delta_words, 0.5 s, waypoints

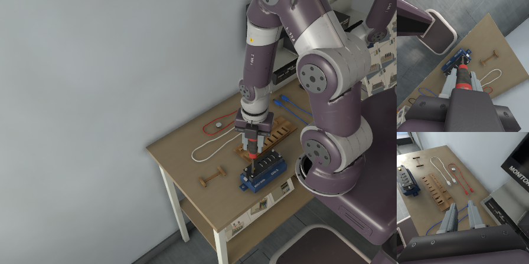R 317 722 934, -73 67 10, -14 -29 95, 26. L 81 726 611, -1 100 1, -95 -1 32, 30. Base. Camera 940, -8 73 68, 99 11 0

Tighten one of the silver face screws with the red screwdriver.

L down 1 tipnear 1 cw 68 close 30
